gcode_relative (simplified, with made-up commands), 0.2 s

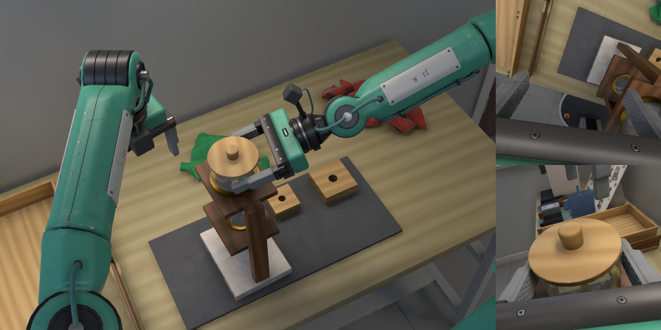R 603 114 322, 33 91 -25, 94 -34 0, 86. L 673 244 356, 0 0 -100, 0 -100 0, 110. Camera 20 429 1179, 52 -31 -79, -58 -81 -6

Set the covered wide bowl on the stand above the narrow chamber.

T1 G91 G1 X0.0 Y0.0 Z0.0 A-0.2 B0.1 C0.0 S103.0
